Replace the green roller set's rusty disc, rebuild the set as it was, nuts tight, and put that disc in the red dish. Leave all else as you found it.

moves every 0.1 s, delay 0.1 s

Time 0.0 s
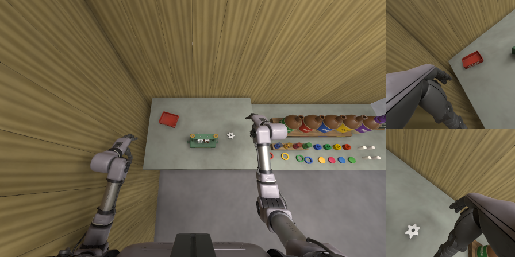C569 R586681327500600500500500600096t515488623i526605624m505606625r484606622l460602603e576646224 L411681294500600500500500400096t515512623i526395624m505394625r484394622l460398603e410641189

hold
B500498496
B500492486
B501484473
B501475458
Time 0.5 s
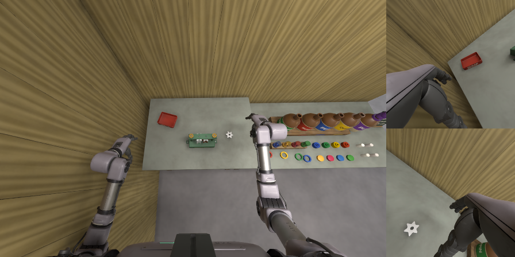C569 R588681326500600500501500600096t515488623i526605624m505606625r484606622l460602603e576646224 L413681295500600500499500400096t515512623i526395624m505394625r484394622l460398603e410641189

B501467445
B500461435
B500457428
B499454422
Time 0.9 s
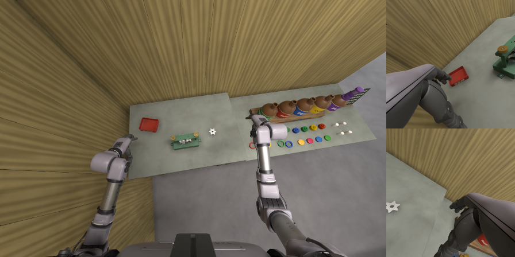C570 R594689319500600500503500600096t515488623i526605624m505606625r484606622l460602603e578654218 L418689290500600500497500400096t515512623i526395624m505394625r484394622l460398603e412649183

B499453420
B499453420
B500455423
B500459431
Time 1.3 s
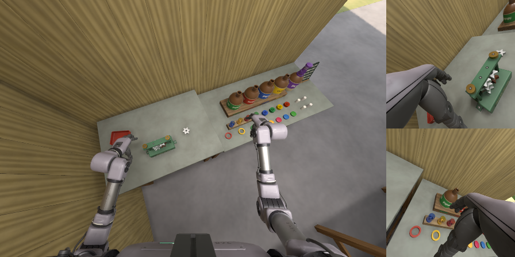C569 R594685324500600500503500600096t515488623i526605624m505606625r484606622l460602603e577650223 L418686296500600500497500400096t515512623i526395624m505394625r484394622l460398603e411646189

B500464439
B500470449
B501477461
B501485475
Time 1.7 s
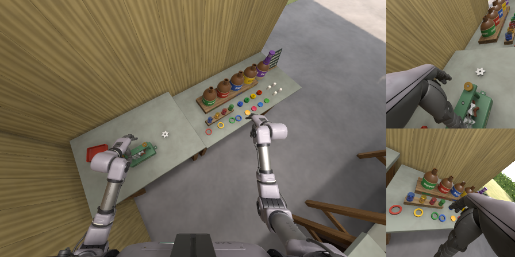C568 R589682324500600500501500600096t515488623i526605624m505606625r484606622l460602603e576647222 L414682292500600500499500400096t515512623i526395624m505394625r484394622l460398603e410642186

B500494489
hold
hold
hold
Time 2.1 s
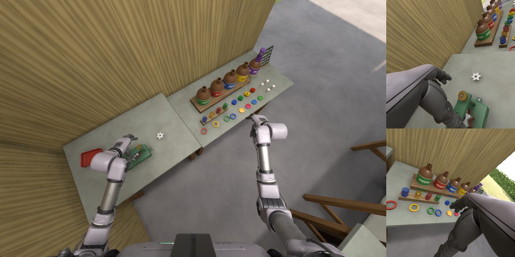C569 R587684325500600500500500600096t515488623i526605624m505606625r484606622l460602603e577648222 L412683292500600500500500400096t515512623i526395624m505394625r484394622l460398603e410643187

hold
hold
hold
L495502497t500497501i500503501m500503500r500504500l501502501
L489504494500501500500t500494501i499507501m500507500r501507500l501505503
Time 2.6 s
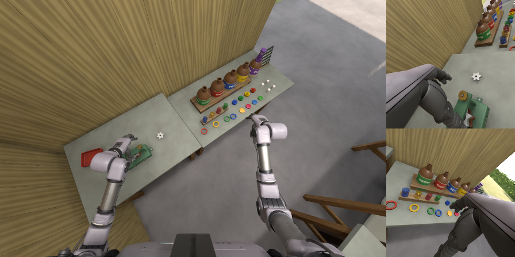C569 R587683325500600500500500600096t515488623i526605624m505606625r484606622l460602603e577648222 L412683292500600500500500400096t515512623i526395624m505394625r484394622l460398603e410643187

L478507488500502500500t500490501i499510501m500510500r501510500l502507504
L470510483500503500500t500489501i499510500m500511500r501510500l501506503
L462513478500504500500t500489500i499510500m500511500r501511500l501507503
L458515476500504500500t500489500i499510500m500511500r501511500l502507503
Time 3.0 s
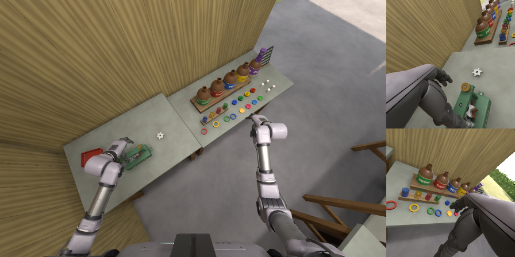C569 R587683325500600500500500600096t515488623i526605624m505606625r484606622l460602603e577648222 L405686288500600500497500400083t515502625i525405626m505404625r485404622l462405607e397635182

L458515476500504500500t500490500i499510500m500511500r501511500l502509502
L464513479500503499500t500494500i500502500m500502500r500505500
L475509485500502500500t501473496i499513499m500507499r500505500l501506500
L484506491500502500500t499500500i500501500m500502500r500502500l500501500
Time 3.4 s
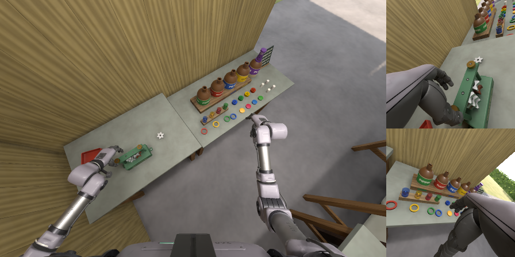C569 R587683325500600500500500600096t515488623i526605624m505606625r484606622l460602603e577648222 L388692278500600500492500400060t515491625i524416626m505416625r486416622l464415610e377614179

L493503496t500501500i500502500m500504500r500502500l500502500
hold
hold
L500500500t500501500l500501500
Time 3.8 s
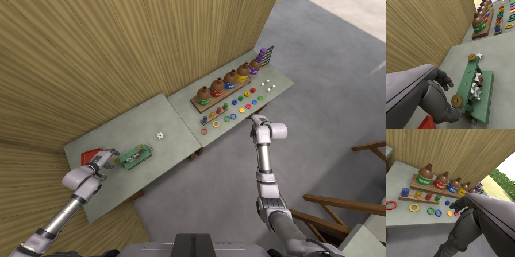C569 R587683325500600500500500600096t515488623i526605624m505606625r484606622l460602603e577648222 L384693276500600500490500401052t515486624i524419626m505419625r486418622l465418610e374609179

hold
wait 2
L499507500t500497500i500503500m500503500r500503500l501502500
L499513500t500493500i499507500m500507500r501507500l501506500
L500515500t500490500i499510500m500510500r501510500l502509500
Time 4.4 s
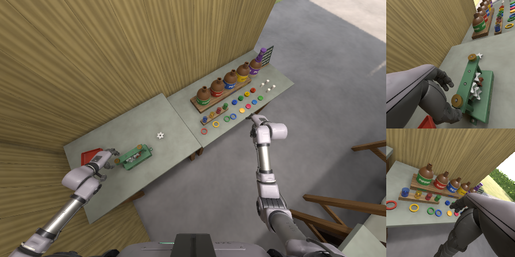C569 R587683325500600500500500600096t515488623i526605624m505606625r484606622l460602603e577648222 L384694276500600500490500400052t515487624i524419626m505420625r486419622l465419610e374610179

L500511500t500489500i499511500m500511500r501511500l502510500
L500507500t500489500i499511500m500511500r501511500l502510500
Lt500490500i499506500m500507500l502510500
L500500500t500501500i499506500m500505500r500505500l501505500
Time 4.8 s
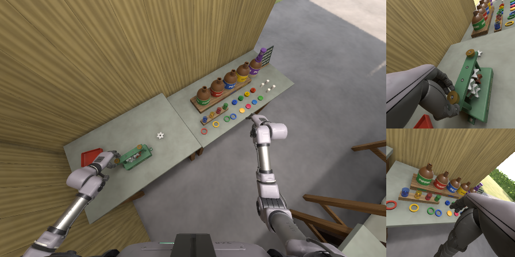C569 R587683325500600500500500600096t515488623i526605624m505606625r484606622l460602603e577648222 L384699276500600500490500400028t515475625i522432626m505432625r487432622l467430610e379616178

Lt501494498i500505498m500501499r501506500l501505500
Lt502479493i499513496m500505498l501504500
L500500500500496500500t504464486i499519493m500508497
L500500500500480500500t505462483i498521492m500509496
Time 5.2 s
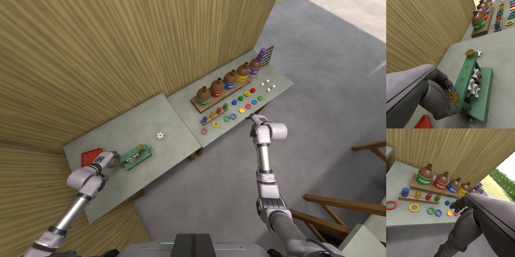C569 R587683325500600500500500600096t515488623i526605624m505606625r484606622l460602603e577648222 L384699276500600500490500400023t515473624i522435625m505436625r488439622l469438610e379616178

L500500501500462500500t505463483i498522492m500511496r500501500
L500500501500450501500i498523492r500502500l500501500
L499500502500444501500
L499500502500443501500t506464484i498523491
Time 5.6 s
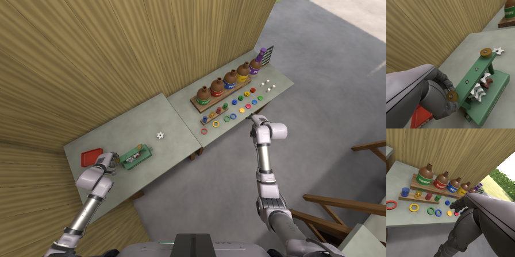C569 R587683325500600500500500600096t515488623i526605624m505606625r484606622l460602603e577648222 L384699276500600499534499406021t514470624i522435626m505435625r488441622l469440610e391627175

L499500502500442501500
L499500502500458501500t506466485i498521492
L500500501500480500500t506468486i498520493m500510496
L499500501500495500500t506469488i498518494m500510496
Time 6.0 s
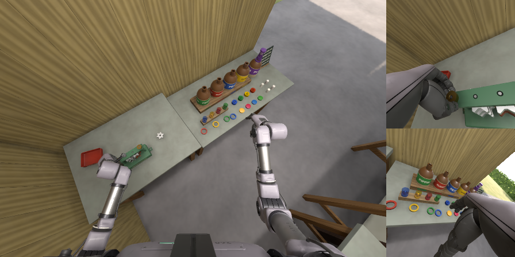C569 R587683325500600500500500600096t515488623i526605624m505606625r484606622l460602603e576648222 L384699276500600500588500453021t513471624i522436626m505435625r488442622l469441610e412643182

Lt506470488
Lt505473490i499516494m500508497
L499500501t502488497i499508498m500504499
L498500501t500501500i500501500m500501500
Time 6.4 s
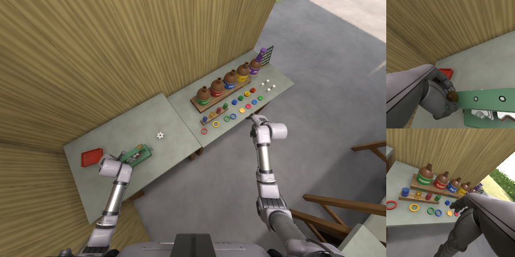C569 R587683325500600500500500600096t515488623i526605624m505606625r484606622l460602603e577648222 L384699276500600500590500457021t514471624i522435626m505435625r488442622l469441610e413643183

L497500502i500499500m500499500r500499500l500499500
L497500502
L496500502t500499500i500498500m500498500r500498500l500498500
L495500502t501499499i500497500m500497500r500497500l499497500
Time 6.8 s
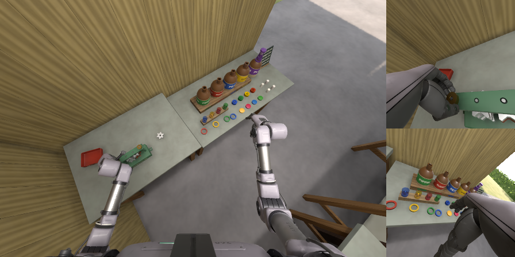C569 R587683325500600500500500600096t515488623i526605624m505606625r484606622l460602603e577648222 L383699277500600500590500457026t513476625i522435626m505435625r488441622l469440610e412643184

L493500510t501502499i501495500m500494500r499493500l499493500
L491500519t502503499i501492500m500492500r499488500l498488500
L484499521t502501499m500492500r499487500l497487500
L475499514t502496499m500496500r499490500l498491500
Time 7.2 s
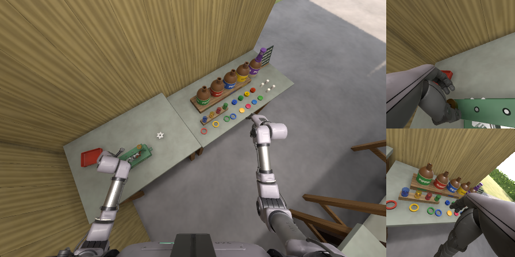C569 R587683325500600500500500600096t515488623i526605624m505606625r484606622l460602603e577648222 L381699281501600500590500457044t515487624i523428626m505428625r487432622l467431610e411644187

L475500498t500493500
L481501484t498494500
L497501476t496496500
L511501476
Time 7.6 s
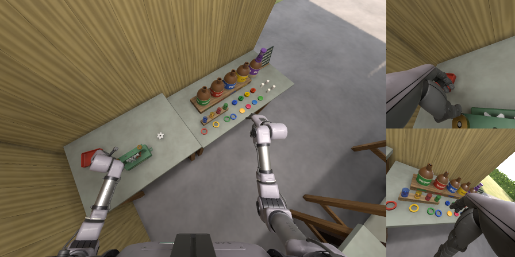C569 R587683325500600500500500600096t515488623i526605624m505606625r484606622l460602603e577648221 L372699280500600500591500457037t518477624i523425626m505425625r487425622l466424610e403641189

L523501487t497504501
L528502500t499509502
L520502515t501511502
L507500526t507509501
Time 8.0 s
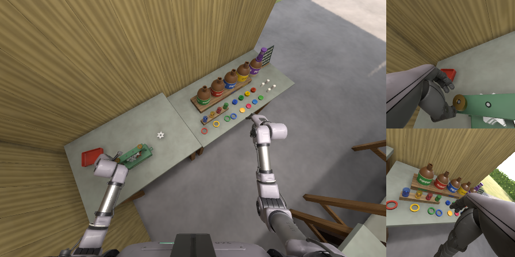C569 R587684324500600500500500600096t515488623i526605624m505606625r484606622l460602603e577648222 L380699276500600500590500457040t508480624i523425626m505425625r487425622l466424610e407641184

L489498524t508501500
L477498513t506495500
L475499498t503493500
L482500485t499492500
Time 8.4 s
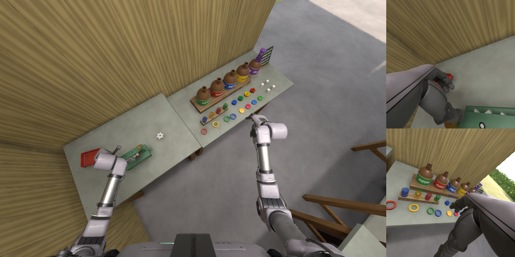C569 R587683325500600500500500600096t515488623i526605624m505606625r484606622l460602603e576648221 L375699284500600500590500457047t520487625i523425626m505425625r487425622l466424610e407643191

L496501476t495494500
L511501475t494499500
L523502486t494504500
L528503500t496511501
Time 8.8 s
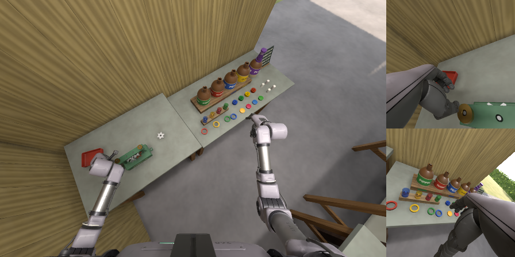C569 R587684325500600500500500600096t515488623i526605624m505606625r484606622l460602603e577648222 L374698276499600500590501457029t515470623i523425626m505425625r487425622l466424610e403639184

L522502515t499514502
L509500526t506513502
L490498524t508503501
L476498514t507497500
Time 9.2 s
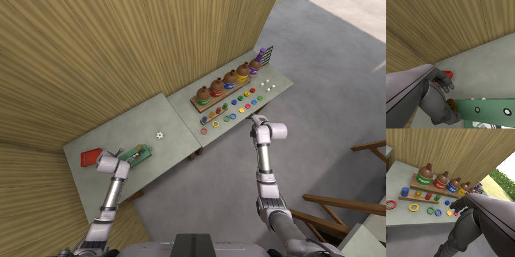C569 R587683325500600500500500600096t515488623i526605624m505606625r484606622l460602603e576648222 L381699282500600500590500457049t512489625i523425626m505425625r487425622l466424610e410643187

L475499498t503493500
L481500484t499491499
L496501476t495493499
L511501475t493499499
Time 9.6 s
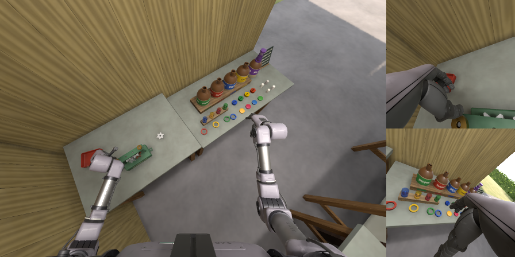C569 R587683325500600500500500600096t515488623i526605624m505606625r484606622l460602603e577648221 L372698280500600501591500458038t521479624i523425626m505425625r487425622l466424610e403640189

L523502486t494504500
L528503499t496510502
L521502515t500514503
L508500526t506511502
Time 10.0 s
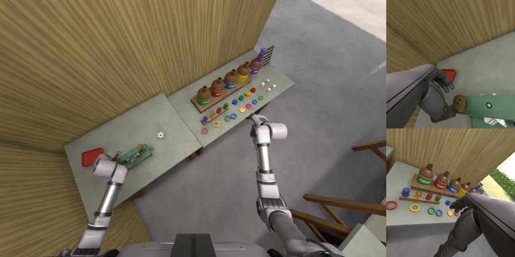C569 R587684324500600500500500600096t515488623i526605624m505606625r484606622l460602603e577648222 L380698276500600500590500457039t507479623i523425626m505425625r487425622l466424610e407641183

L490498524t508503501
L477498513t506496500
L475499498t503493500
L481500485t499491500
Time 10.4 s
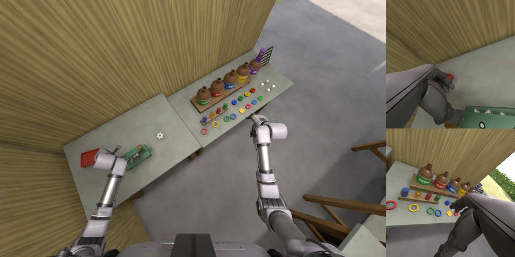C569 R587683325500600500500500600096t515488623i526605624m505606625r484606622l460602603e576648221 L376698284500600500590500457049t519490625i523425626m505425625r487425622l466424610e407643190

L496501476t495493499
L512502476
L527502485t496503500
L535502497t499508501
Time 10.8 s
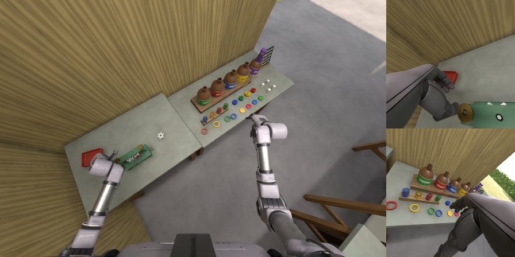C569 R587684325500600500500500600096t515488623i526605624m505606625r484606622l460602603e577648222 L375698276500600500590500457032t514473623i523425626m505425625r487425622l466424610e402639184

L530501505t502509502
Lt503505501
Lt501501500
hold
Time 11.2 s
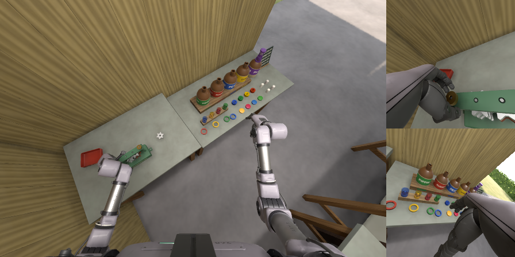C569 R587683325500600500500500600096t515488623i526605624m505606625r484606622l460602603e576648222 L384698276500600500590500457043t514483625i523425626m505425625r487425622l466424610e412643183

hold
hold
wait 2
L501499500i500502500m500501500r500501500l500499500
L501499499t500496500i499506500m500504500r500505500l500502500
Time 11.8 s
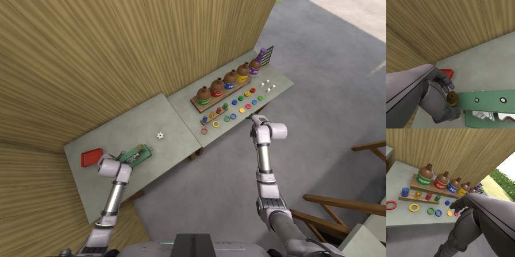C569 R587683325500600500500500600096t515488623i526605624m505606625r484606622l460602603e577648222 L384698276500600500590500457041t515482624i523425626m505425625r487425622l466424610e412643183

Lt500492500i499509500m500508500r501508500l501506500
Lt500489500i499507500m500510500r501510500l502509500
Lt500490500i499507499m500505500r500506500l502510500
Lt500497500i500503499m500505500r500506500l501504500
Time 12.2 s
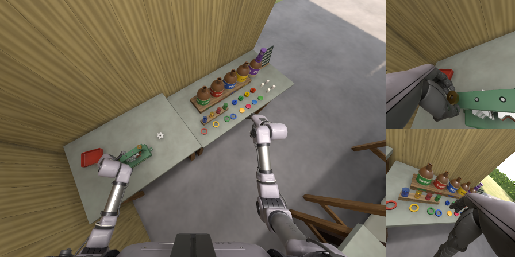C569 R587683325500600500500500600096t515488623i526605624m505606625r484606622l460602603e577648222 L384698276500600500590500457027t515475624i522433626m505432625r487432622l467429610e412643183

Lt501497499i500505499m500501499r501506500l501505500
L500499500t502489497i499508498m500503499l501505500
L500494500t502481494i499512497m500504498
L500486500t502480493i499512496m500505498
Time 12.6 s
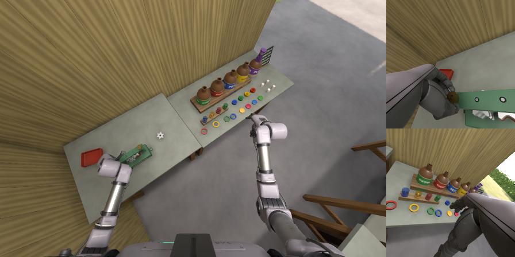C569 R587683325500600500500500600096t515488623i526605624m505606625r484606622l460602603e577648222 L384698276500600500590500457024t515473624i522434626m505435625r488439622l469437610e412643183

L500478499500501500500t501483495i499512497m500506498r500501500l500502499
L500476497500502500500
L497486488500505500500t502483495i499514496m500507498
L494503478500508500500t503481495i499514496
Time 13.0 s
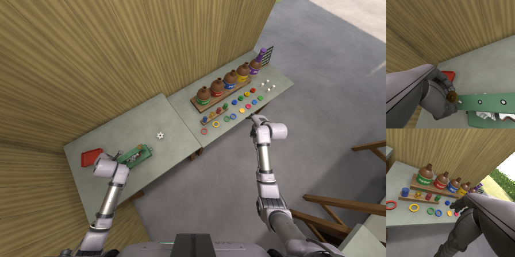C569 R587683325500600500500500600096t515488623i526605624m505606625r484606622l460602603e577648222 L384690275500600500590500456022t514471624i522435626m505434625r488441622l469440609e408641182

L492523468499510500500t503481494
L493537467500511500500
L494547471500510500500
L495552475500509500500
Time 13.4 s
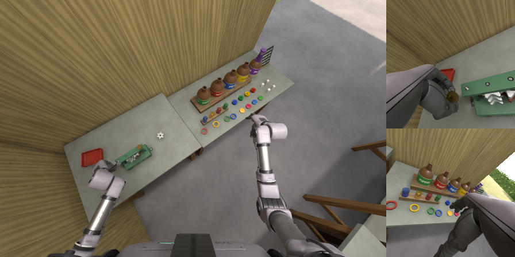C569 R587683325500600500500500600096t515488623i526605624m505606625r484606622l460602603e577648222 L381697265500600500583500445022t514471624i522435626m505435625r488441622l469440609e401632170

L496556480500507500500
L497555486501505500500
L498552492501503500500
L499544496
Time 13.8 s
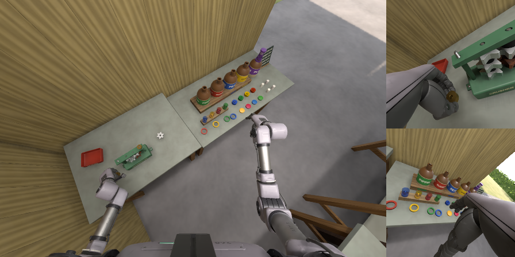C569 R587683325500600500500500600096t515488623i526605624m505606625r484606622l460602603e577648222 L379719256500600500577500436022t514471624i522435626m505435626r488441622l469440609e408635168

L500531499
L500518500500500500500
L499508500
hold
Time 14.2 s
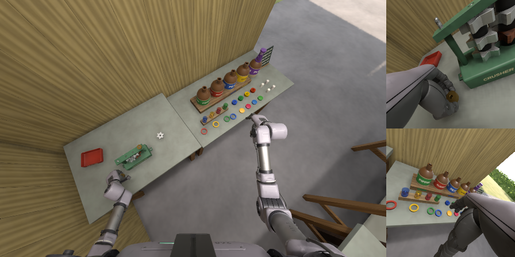C569 R587683325500600500500500600096t515488623i526605624m505606625r484606622l460602603e577648222 L379733255500600500576500435022t514471624i522435626m505435626r488441622l469440609e414640173

L500500500
hold
Lt502486496i499511497m500506498
Lt501495499i500504499m500502499
Lt500501500i500499500m500499500
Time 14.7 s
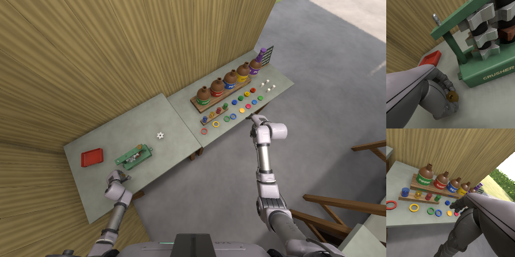C569 R587683325500600500500500600096t515488623i526605624m505606625r484606622l460602603e577648222 L379734255500600500576500435022t514471624i522435626m505435626r488441622l469440609e414640174

Lr500499500l500499500
Li500499500m500499500r500498500l500498500
Lt500500499i500499500m500499500
L500499500t500502500i500497500m500497500r500496500l499496500
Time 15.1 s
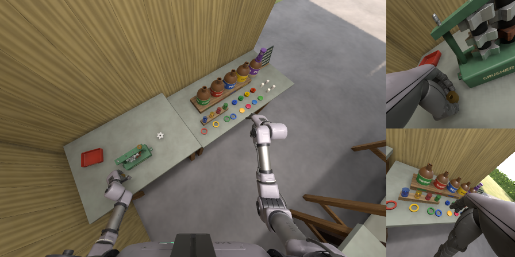C569 R587683325500600500500500600096t515488623i526605624m505606625r484606622l460602603e577648222 L379734255500600500576500435026t514474624i522433626m505433626r488440622l469439609e414640173

L500493500t500507500i501492499m500493500r499492500l498491500
L500484500t501510500i501491499m500491499r499488500l497488501
L500470501t501507501i501494500m500494500r499487500l498488500
L501457502500502500500i500498500m500497500
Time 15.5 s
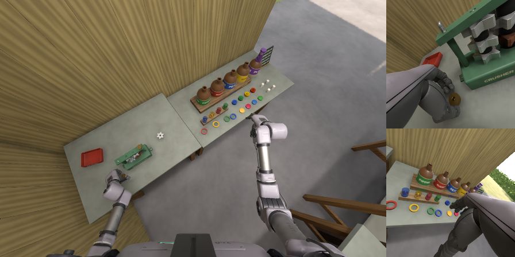C569 R587683325500600500500500600096t515488623i526605624m505606625r484606622l460602603e577648222 L379730255500600500576500435041t515481624i523425625m505426625r487430622l467429609e413639172

L503447505500505500500
L507444508500508500500l500499500
L511446513500512500500
L515447518499517500500
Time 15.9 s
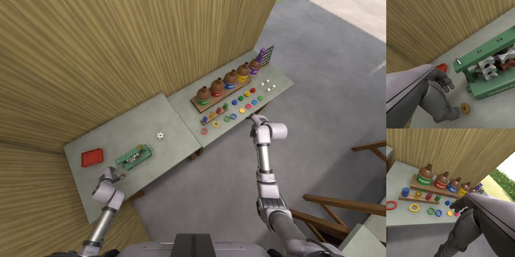C569 R587683325500600500500500600096t515488623i526605624m505606625r484606622l460602603e577648222 L381708258500600501571501429043t515483625i523424625m505424625r487424622l466424609e403630165

L520452524499523500500
L525459530500528499500
L531468536500534499500
L534477541500538500500
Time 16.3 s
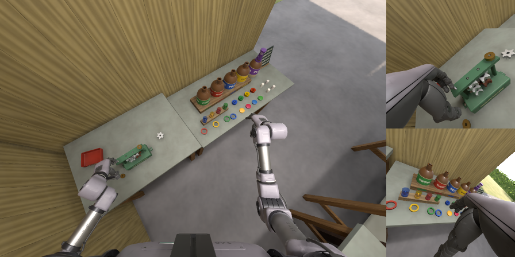C569 R587683325500600500500500600096t515488623i526605624m505606625r484606622l460602603e577648222 L390690268500600500542500409043t515483625i523424625m505424625r487424622l466424609e390620166

L536489543500540500500
L536498543500541499500
L534509542500540499500
L532517540500538499500
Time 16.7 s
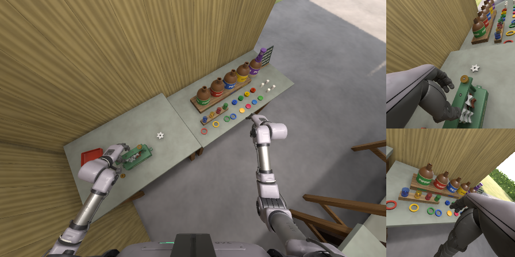C569 R587683325500600500500500600096t515488623i526605624m505606625r484606622l460602603e576648222 L404686285500600500487499401043t515483625i523424625m505424625r487424622l466424609e390628178

L528524533501531499500
L520526524501522500500
L510523511500511500500
L503516503
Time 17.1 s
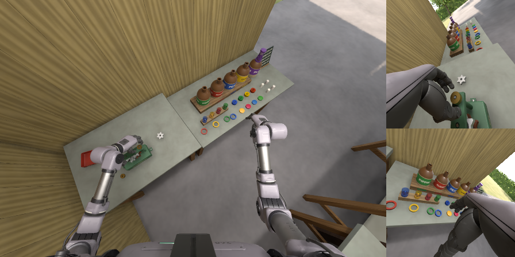C569 R587683325500600500500500600096t515488623i526605624m505606625r484606622l460602603e576648222 L414695297500600500450500413043t515483625i523424625m505424625r487424622l466424609e403642195

L499509500
hold
L500501500
hold
hold
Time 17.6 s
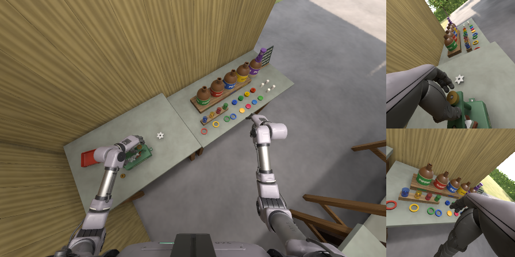C569 R587683325500600500500500600096t515488623i526605624m505606625r484606622l460602603e577648222 L415699297500600500449500414043t515483625i523424625m505424625r487424622l466424609e406643197

hold
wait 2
Lt500495500i500504500m500504500r500504500l501504500
Lt500492500i499507500m500507500r501507500l502508500
Lt500489500i499510500m500510500r501510500l502510500
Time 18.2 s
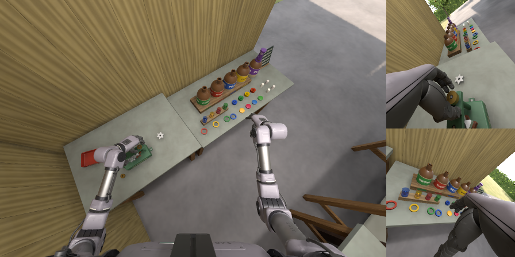C569 R587683325500600500500500600096t515488623i526605624m505606625r484606622l460602603e577648222 L415699297500600500449500414040t515481625i523426625m505426625r487425622l466426609e406643197

Lt500489500i499511500m500511500r501511500l502510500
Lt500494498i500503499m500502499r501507500l501505500
Lt501483494i499508497m500503498l501503500
L500500500t503469487i499515494m500506496
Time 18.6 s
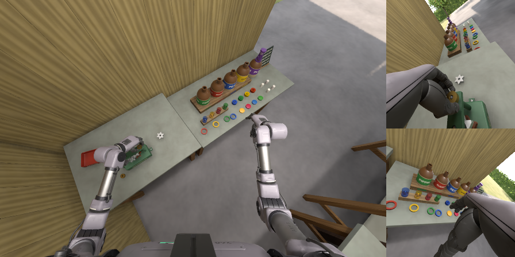C569 R587683325500600500500500600096t515488623i526605624m505606625r484606622l460602603e577648222 L415699297500600500449500414025t515473625i522433626m505433625r488437622l468436609e406643197

Lt505463483i498520493m500510496r500501500
L500499501500488500500t505466484
L500499502500467500500t506466485i498521493m500511496r500502500l500501500
L501499502500449500500
